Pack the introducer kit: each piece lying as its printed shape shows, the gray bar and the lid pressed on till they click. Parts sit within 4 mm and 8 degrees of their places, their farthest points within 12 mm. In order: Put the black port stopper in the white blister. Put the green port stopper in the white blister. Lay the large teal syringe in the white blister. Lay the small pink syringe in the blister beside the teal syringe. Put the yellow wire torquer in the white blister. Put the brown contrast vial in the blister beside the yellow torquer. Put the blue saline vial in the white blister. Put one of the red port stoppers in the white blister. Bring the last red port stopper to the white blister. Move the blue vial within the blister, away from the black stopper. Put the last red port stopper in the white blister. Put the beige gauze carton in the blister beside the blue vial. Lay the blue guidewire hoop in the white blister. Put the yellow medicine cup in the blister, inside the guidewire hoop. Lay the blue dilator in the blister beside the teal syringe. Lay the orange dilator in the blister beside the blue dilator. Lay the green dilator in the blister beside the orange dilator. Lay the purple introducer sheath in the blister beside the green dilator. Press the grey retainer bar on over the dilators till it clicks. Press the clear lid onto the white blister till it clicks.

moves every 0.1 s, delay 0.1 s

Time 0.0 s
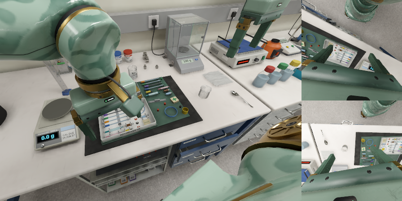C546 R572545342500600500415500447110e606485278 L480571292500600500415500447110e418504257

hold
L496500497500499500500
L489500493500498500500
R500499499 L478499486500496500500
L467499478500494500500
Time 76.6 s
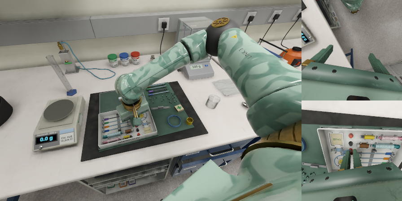C546 R486620326501600501413501450010e549534339 L386571233500600500461500408110e381533163

R504508501
R504505501
R504500501
R503497501
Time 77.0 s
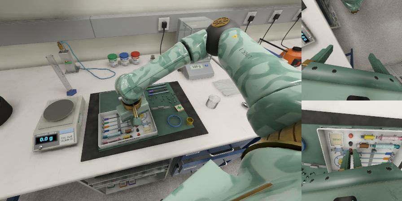C546 R486620325501600501413501450010e550534338 L386571233500600500461500408110e381533163

R503495501
R501496500
hold
R500499500
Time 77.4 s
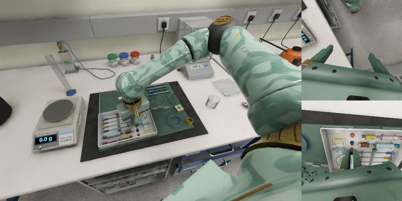C546 R487618325501600500413501450010e550533338 L386571232500600500461500408110e381533162

hold
hold
R500504500
R500508500499500500500
R500509499
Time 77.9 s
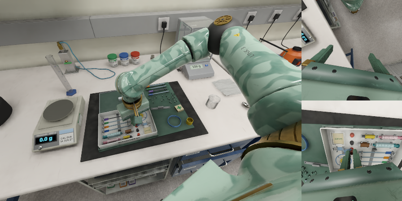C546 R487619325501600500413501450010e550534338 L386571232500600500461500408110e381533162

R501509500
R502510500
R503510501
hold
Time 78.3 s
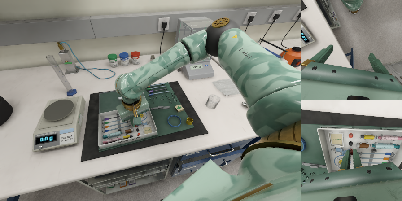C546 R486620325501600500413500450010e549534339 L386571233500600500461500408110e381533163

hold
R503507501
R503504501
R503500501
R503497501
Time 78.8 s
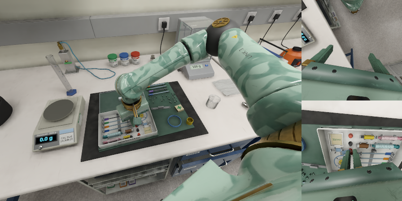C546 R486620325501600499413500450010e550534338 L386571232500600500461500408110e381533162

R503496501
R502496500
hold
hold
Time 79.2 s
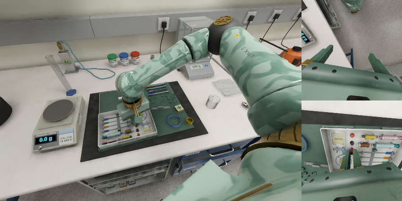C546 R487618325501600499413501450010e550533338 L386571232500600500461500408110e381533162

hold
R500504500
R500508500501500500500
R500508500
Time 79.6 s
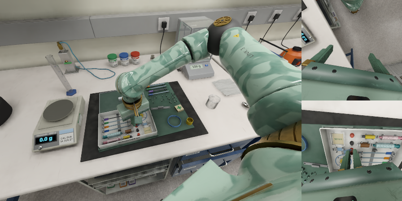C546 R487620325501600500413501450010e550534338 L386571233500600500461500408110e381533162

R501509500
R502509500
R503510501
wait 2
R503507501
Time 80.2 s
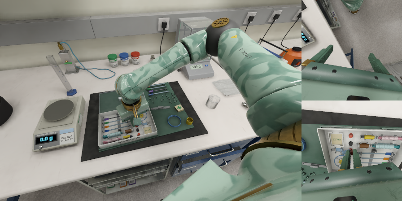C546 R486620326501600501413501450010e549534339 L386571233500600500461500408110e381533163

R503504501
R503500501
R503497501
R503496501
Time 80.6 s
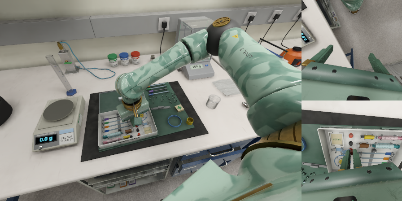C546 R487619325501600500413501450010e550534338 L386571232500600500461500408110e381533162

R501497500
hold
hold
hold
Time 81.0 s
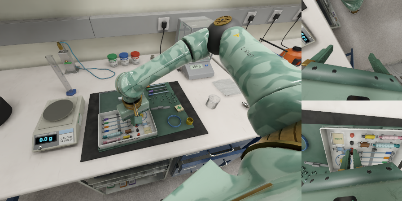C546 R487619325501600500413501450010e550533338 L386571232500600500461500408110e381533162

hold
R500504499
R500508499
R500507500
R502508500
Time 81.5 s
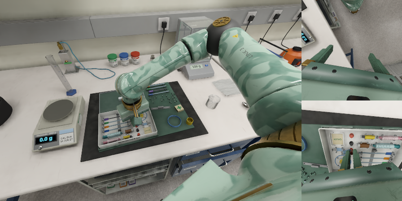C546 R487620325501600500413501450010e550534338 L386571233500600500461500408110e381533162

R502509500
R502509501
R503509501
hold
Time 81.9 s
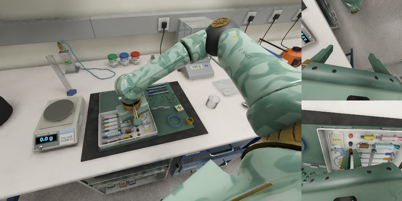C546 R486620325501600501413501450010e549534339 L386571233500600500461500408110e381533163

hold
R503507501
R503504501
R503501501
R503498501
R503496501
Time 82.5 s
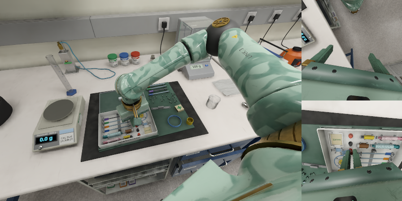C546 R487620325501600500413501450010e550534338 L386571232500600500461500408110e381533162

hold
R500498500
hold
hold
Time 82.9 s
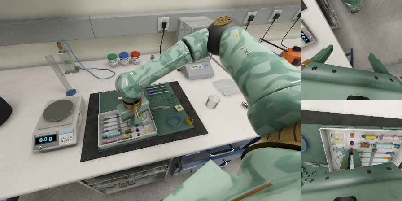C546 R487619325501600500413501450010e550533338 L386571232500600500461500408110e381533162

hold
R502492500
R505484501
R518479506
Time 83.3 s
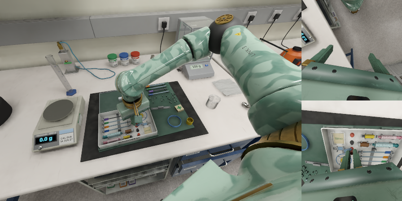C546 R487616325501600500413501450010e551532338 L386571232500600500461500408110e381533162

R531478511
R542487515
R547499517
R543513516
